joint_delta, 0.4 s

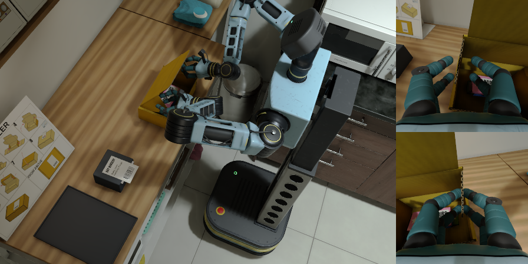R joints 104 26 -132 130 -163 91 44, 491 -109 148, 90 -8 -42, -12 -99 -8, 0, tips 18 -6 129, 19 7 130, -19 7 131, -19 -6 131. L joints 104 24 -132 130 -163 91 45, 489 104 149, 91 7 -41, 11 -99 8, 30, tips 18 23 131, 19 -23 131, -19 -24 131, -19 23 131. Torso joints 739. Base. Camera 103 979 1520, 13 -51 -85, -92 -38 8

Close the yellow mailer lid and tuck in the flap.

R499500500500498502502500t500517491i500473482m500468478r500531479 L472505586565561587581501t500501500i500499500m500500500r500500500 B500500500
